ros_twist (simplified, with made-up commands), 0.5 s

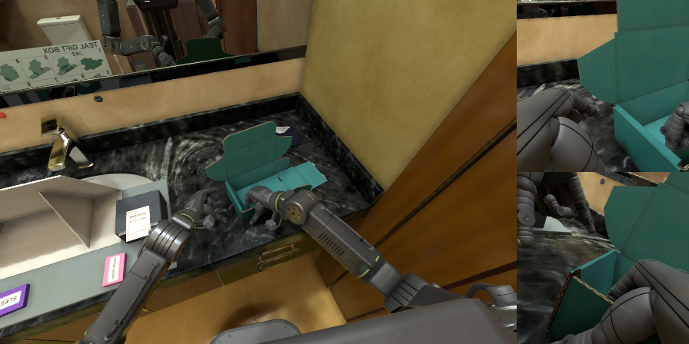R 479 -43 25, 11 41 -90, 84 44 31, 33, tips 34 -7 102, 14 41 105, 5 36 63, -9 34 56, -19 32 50. L 471 43 80, 25 -59 -77, -97 -18 -17, 60, tips 13 10 103, 13 -89 104, 5 -37 62, -8 -34 56, -18 -33 50. Base. Head -10 51. Camera 127 -13 638, 62 -11 -78, -17 -98 0

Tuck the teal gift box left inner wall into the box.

right_twist: {linear: {x: -0.001, y: 0.000, z: 0.000}, angular: {x: 0.00, y: 0.00, z: 0.00}}
right_gripper: {position: 0.032}
right_thumb: {thumb_x: -0.003, thumb_y: 0.001, thumb_z: 0.001}
right_index: {index_x: 0.000, index_y: 0.000, index_z: 0.000}
right_middle: {middle_x: 0.000, middle_y: 0.000, middle_z: 0.000}
right_ring: {ring_x: 0.000, ring_y: 0.000, ring_z: 0.000}
right_little: {little_x: 0.000, little_y: 0.000, little_z: 0.000}
left_twist: {linear: {x: -0.006, y: -0.007, z: 0.009}, angular: {x: 0.09, y: -0.06, z: 0.02}}
left_gripper: {position: 0.060}
left_thumb: {thumb_x: 0.000, thumb_y: 0.000, thumb_z: 0.000}
left_index: {index_x: 0.000, index_y: 0.000, index_z: 0.000}
left_middle: {middle_x: 0.000, middle_y: 0.000, middle_z: 0.000}
left_ring: {ring_x: 0.000, ring_y: 0.000, ring_z: 0.000}
left_little: {little_x: 0.000, little_y: 0.000, little_z: 0.000}
cmd_vel: {linear: {x: 0.000, y: 0.000}, angular: {z: 0.000}}
head: {pan: 0.00, tilt: 0.00}
